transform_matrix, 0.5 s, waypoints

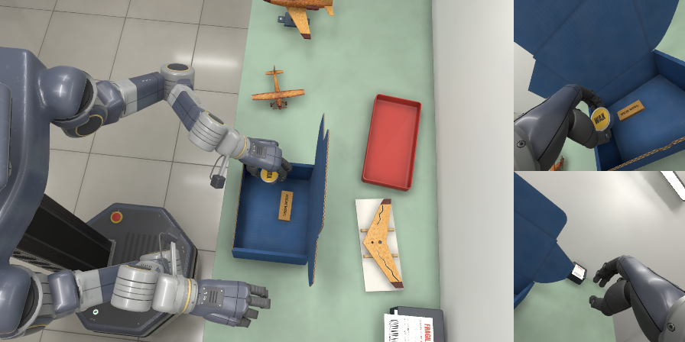R 514 -153 303, 47 0 -88, 88 -1 47, 24, tips 15 27 124, 24 67 126, 6 66 125, -10 40 66, -21 39 60. L 521 171 135, 14 1 -99, -99 0 -14, 41, tips 15 -18 125, 24 -74 125, 7 -75 125, -11 -43 56, -22 -42 51. Base. Camera 532 -238 1224, -4 36 -93, 99 10 0
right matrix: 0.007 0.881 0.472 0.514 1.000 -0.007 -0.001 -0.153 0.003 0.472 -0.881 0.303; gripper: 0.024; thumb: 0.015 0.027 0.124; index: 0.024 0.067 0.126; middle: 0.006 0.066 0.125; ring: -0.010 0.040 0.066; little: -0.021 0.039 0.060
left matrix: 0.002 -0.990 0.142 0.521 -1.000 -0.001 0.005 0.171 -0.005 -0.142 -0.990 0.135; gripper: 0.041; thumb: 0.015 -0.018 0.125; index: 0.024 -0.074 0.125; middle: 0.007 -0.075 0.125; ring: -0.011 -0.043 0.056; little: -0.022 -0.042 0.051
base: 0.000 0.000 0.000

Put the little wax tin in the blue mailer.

right matrix: 0.008 0.881 0.472 0.514 1.000 -0.007 -0.004 -0.153 0.000 0.472 -0.881 0.303; thumb: 0.015 0.027 0.125; index: 0.024 0.067 0.125; middle: 0.006 0.065 0.125; ring: -0.010 0.040 0.065
left matrix: -0.005 -1.000 0.013 0.508 -1.000 0.005 -0.003 0.130 0.003 -0.014 -1.000 0.062; gripper: 0.027; thumb: 0.016 -0.032 0.122; index: 0.023 -0.066 0.124; middle: 0.006 -0.068 0.124; ring: -0.011 -0.043 0.055; little: -0.021 -0.041 0.051
